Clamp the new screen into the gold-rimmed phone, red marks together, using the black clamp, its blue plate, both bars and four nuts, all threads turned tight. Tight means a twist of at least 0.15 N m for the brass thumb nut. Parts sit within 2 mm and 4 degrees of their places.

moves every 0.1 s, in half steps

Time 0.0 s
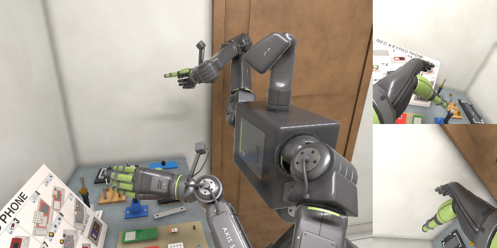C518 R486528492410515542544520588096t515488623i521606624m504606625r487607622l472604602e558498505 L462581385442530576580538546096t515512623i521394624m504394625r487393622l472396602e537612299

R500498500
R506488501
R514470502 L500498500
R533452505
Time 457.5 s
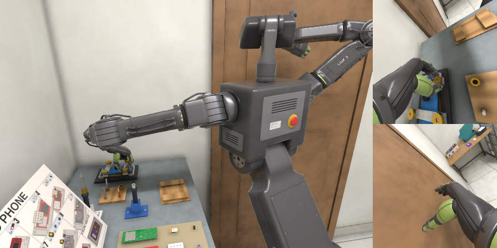C518 R628500531510515598597519487096t515488623i521606624m504606625r487607622l472604602e668490466 L423631479500600501413500450016t522469624i524435625m506440624r490458557l478458551e439560411

Lt495477491r500499499
hold
L504498500t494477491i498515495
hold
L504498500497504501500
L503498499497524501500t493477491r500499500
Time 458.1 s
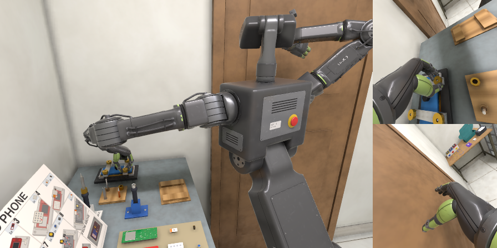C518 R628500531510515598597519487096t515488623i521606624m504606625r487607622l472604602e668490466 L423631479500600501413500452016t522468624i524435625m506440624r490457556l478458551e439560412

L503498499500542500500
L502498501500532500500t492477491
hold
L503496499500504500500
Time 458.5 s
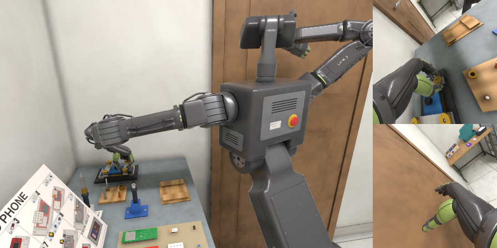C518 R628500531510515598597519487096t515488623i521606624m504606625r487607622l472604602e668490466 L423631479500600501405500470016t522468624i523435626m506440624r490457556l478458551e439562417

Lt490477491m500506497
hold
hold
hold
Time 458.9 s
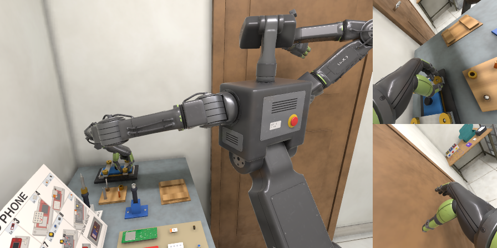C518 R628500531510515598597519487096t515488623i521606624m504606625r487607622l472604602e668490466 L423631479500600501405500470016t521468624i523435626m505440624r490457556l478458551e439562418

hold
L502498501500488500500t494488496i499507498m501504498
L502498501499472502500t501500500i500501500m500501500
L503498499499454502500t500502500i500498500m500498500
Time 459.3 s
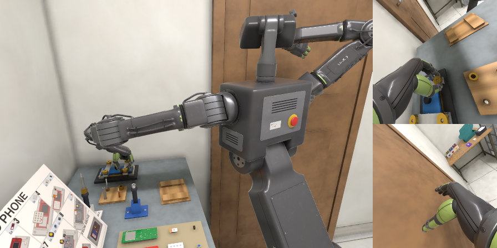C518 R628500531510515598597519487096t515488623i521606624m504606625r487607622l472604602e668490466 L423631479500600500408500460018t520469624i524434626m505439624r490457556l478458551e439561415

L503498499500444500500t500504500i500496500m499496500
L503498499502450501500m500496500
L502498501502462501500t495500500i500506500m501498501r500503510l501503509
L502496501500476500500t495500500i500506500m501498501
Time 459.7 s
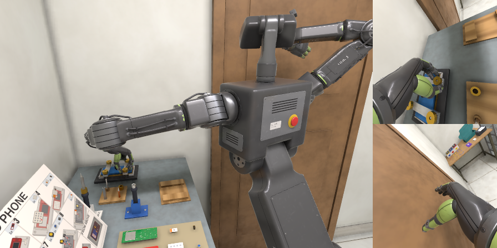C518 R628500530510515598597519487096t515488623i521606624m504606625r487607622l472604602e668490466 L423631479499600501428500431024t519473624i524432626m505435625r490458558l479460553e440559405

L502498501500488500500i500506500
Lt499495499i499503499m500502500
L500498500500502500500t500487497i499507498m500506498r500500498l500499498
L500498500500514500500t501485496i499507497r500500497l501500497
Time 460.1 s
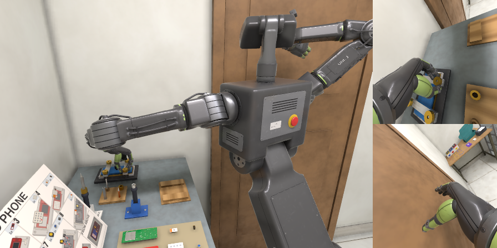C518 R628500531510515598597519487096t515488623i521606624m504606625r487607622l472604602e668490466 L424631479499600501431500427020t515471624i524435626m506437625r490460565l479461559e440558403

L501498503500530500500i499509497m500505498r500500497l501500497
L501498503500548500500t501485496i498511497m500506498r500500497l501500497e491506547
L501498503500560500500t500484496m500506498r500500497
L501496503500554500500t499483495i498512497m500506498r500500497l500500498
